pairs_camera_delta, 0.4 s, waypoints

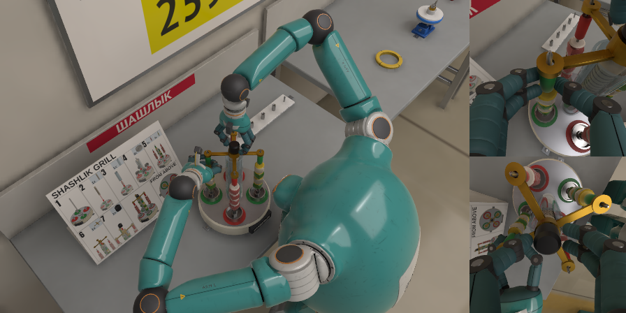R -1 -34 1264, 0 60 80, 92 32 -23, 35, tips 0 -27 145, 12 25 146, -12 26 147. L -84 16 1318, 22 -29 93, 96 21 -16, 11, tips 0 15 145, 12 -13 146, -12 -14 146. Base. Camera 1334, 0 -60 -80

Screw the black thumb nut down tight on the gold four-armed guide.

R: position x=+0 y=+0 z=+0 rotation rx=+0.6 ry=-29.0 rz=-39.2 grip=-1 thumb thumb_x=+0 thumb_y=+1 thumb_z=+0 index index_x=+0 index_y=+0 index_z=+0 middle middle_x=+0 middle_y=+0 middle_z=+0 | L: position x=+0 y=+0 z=-1 rotation rx=+0.3 ry=+0.6 rz=+0.3 grip=-11 thumb thumb_x=+0 thumb_y=-10 thumb_z=-4 index index_x=+0 index_y=+7 index_z=-2 middle middle_x=+0 middle_y=+6 middle_z=-2 | base forward=+0 left=+0 turn_left=+0.0
